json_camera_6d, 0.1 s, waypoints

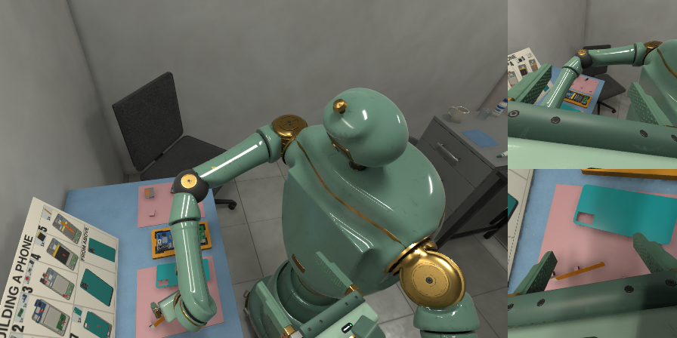R -226 356 823, -47 21 86, 78 -35 51, 110. L 64 171 465, -53 -56 64, 84 -24 49, 110. Base. Camera 898, 9 -71 -70
{"right": {"position": [-0.226, 0.356, 0.823], "rotation": [-0.413, -0.911, 0.000, 0.782, -0.354, 0.513], "gripper": 0.110}, "left": {"position": [0.064, 0.171, 0.465], "rotation": [0.120, -0.795, -0.595, 0.837, -0.241, 0.492], "gripper": 0.110}, "base": [0.000, 0.000, 0.000]}

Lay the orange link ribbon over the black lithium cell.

{"right": {"position": [-0.225, 0.403, 0.793], "rotation": [-0.395, -0.899, -0.189, 0.717, -0.430, 0.549], "gripper": 0.110}, "left": {"position": [0.064, 0.171, 0.465], "rotation": [0.118, -0.795, -0.595, 0.837, -0.243, 0.491], "gripper": 0.110}, "base": [0.000, 0.000, 0.000]}
